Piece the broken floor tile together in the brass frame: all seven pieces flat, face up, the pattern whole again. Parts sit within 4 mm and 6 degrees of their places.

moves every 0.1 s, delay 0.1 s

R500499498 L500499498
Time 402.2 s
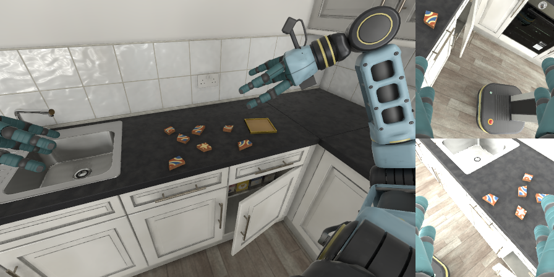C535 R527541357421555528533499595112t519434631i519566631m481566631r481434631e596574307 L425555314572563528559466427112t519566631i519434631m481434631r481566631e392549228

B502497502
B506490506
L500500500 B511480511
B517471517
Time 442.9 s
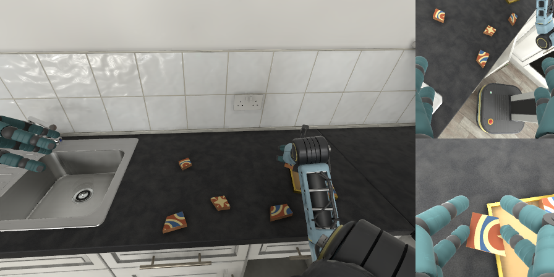C535 R577610376528569567592500462031t519476631i519524631m481525631r481476631e568622280 L426554317572563528559465427112t519566631i519434631m481434631r481566631e393548231

R514499500500524500500r500513496e494498516
R514498500500523500500m500487496e493497518
R514498500500523500500e493496519
R513499500500523499500e493496520
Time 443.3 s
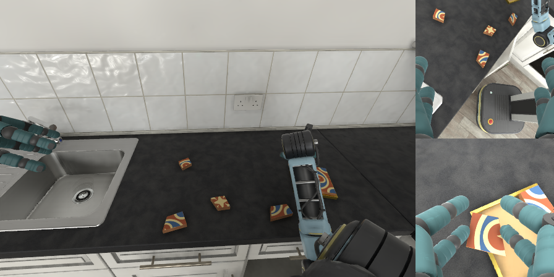C535 R583610376545568557578500438031t519476631i519524631m481525631r481476631e566621285 L426554317572563528559466427112t519566631i519434631m481434631r481566631e393548231

R513499500500524499500m500486496e493495521
R514499500500524500500e493494522
R514498500501524500500r500514496e489493522
R514498500501524500500e479494523
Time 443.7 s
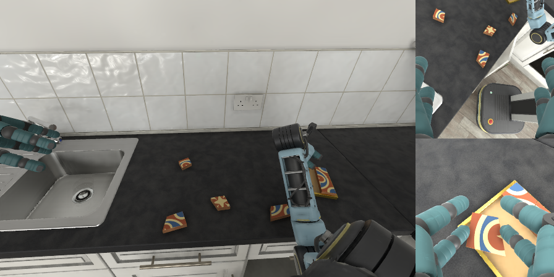C535 R588610376560568542558500418031t519476631i519524631m481525631r481476631e563619292 L426553317572563528559465427112t519566631i519434631m481434631r481566631e393548231

R513498500500523500500e470494524
R512499500500523500500e465493525
R512500500500523500500m500485496e464490525
R513500500500523499500e466487525
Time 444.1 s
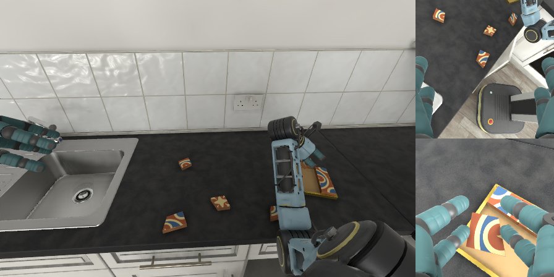C535 R593610376569568524533500405031t519476631i519524631m481525631r481476631e555617300 L426554317572563528559466427112t519566631i519434631m481434631r481566631e393548231

R513503500500523499500e470485524
R512507500500523499500r500515495e475484522
R510513500500520500500e479486518
R508515499500516500500e482488513
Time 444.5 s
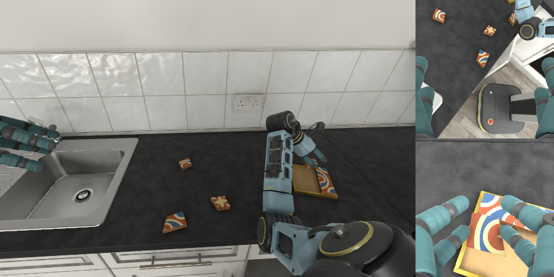C535 R598611376573568504505500400031t519476631i519524631m481524631r481476631e545613308 L426553317572563528559466427112t519566631i519434631m481434631r481566631e393548231

R505513499500509500500m500484495e485492508
R502509499e489495504
R501504499500501500500e493497502
Rr500515495
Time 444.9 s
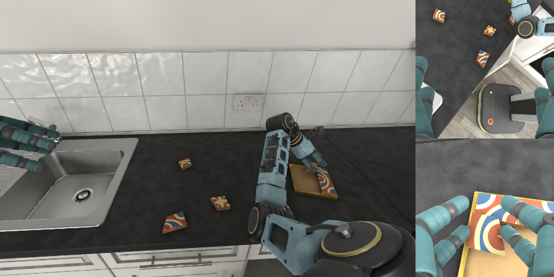C535 R599616376573568496494500400031t519476631i519524631m481524631r481476631e539610311 L426553317572563528559465427112t519566631i519434631m481434631r481566631e393548230

hold
Rm500483495r500516495
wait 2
R500499499500501500500t500498500i500502500m500485495r500514496
hold
R500501499m500486495r500513496
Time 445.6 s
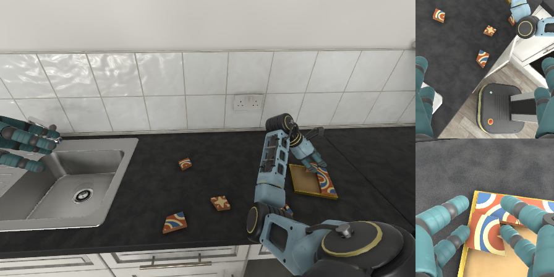C535 R600616376573568495494500400032t519476631i519524631m481524631r481476631e539609311 L426554317572563528559465427112t519566631i519434631m481434631r481566631e393548230

R500502498501501500500
R500504498
R500504498r500513496
R500505499m500487496
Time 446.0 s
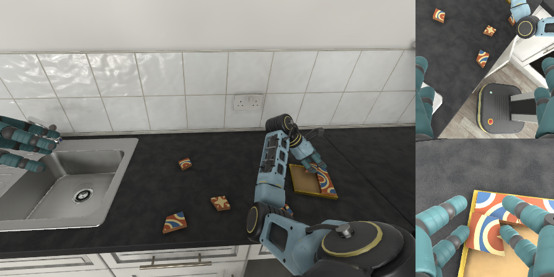C535 R600617376573568495493500400035t519475631i519525631m481524631r481475631e539609311 L426554317572563528559465427112t519566631i519434631m481434631r481566631e393548230

R500505499
R500505499r500513496
R500505498m500488496
R500504499r500512496
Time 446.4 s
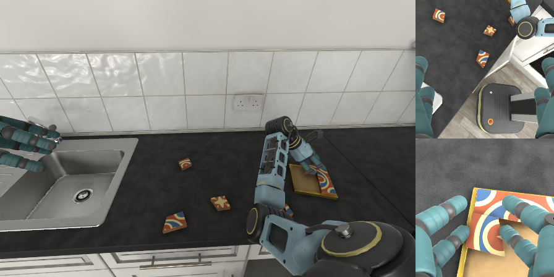C535 R600619376573568495493500400035t519475631i519526631m481524631r481475631e539610311 L426554317572563528559465427112t519566631i519434631m481434631r481566631e393548230

R501503499m500488497
R502501500m500488497r500512497
R502500500m500489497
hold
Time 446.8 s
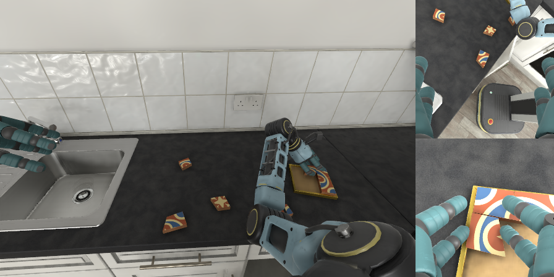C535 R600621376573568495493500400035t519475631i519526631m481524631r481475631e539610310 L426554317572563528559465427112t519566631i519434631m481434631r481566631e393548230

Rr500511497
hold
hold
Rt500493500i500507500m500497499r500503499
Rm500498499r500501499
